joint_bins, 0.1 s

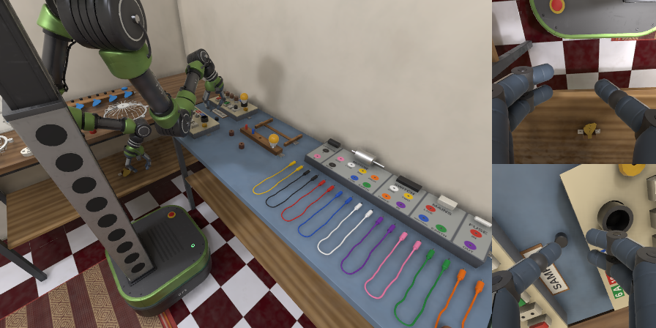R joints -41 21 97 -29 -96 -130, 509 87 891, -10 4 -99, -95 29 10, 24, tips 0 -21 146, 12 20 146, -12 20 146. L joints -7 -39 104 0 -104 0, 104 219 619, 0 0 -100, -99 12 0, 40, tips 0 29 145, 12 -28 147, -12 -28 146. Torso joints 596. Base. Camera -31 -824 1413, 48 59 -65, 77 -64 0

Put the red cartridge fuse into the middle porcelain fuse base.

139 125 131 131 132 121 48 128 128 128 128 128 128 128 128 128 128 128 128 128 128 128 81 128 128 128 128 128 128 128 128 128 128 128 128 128
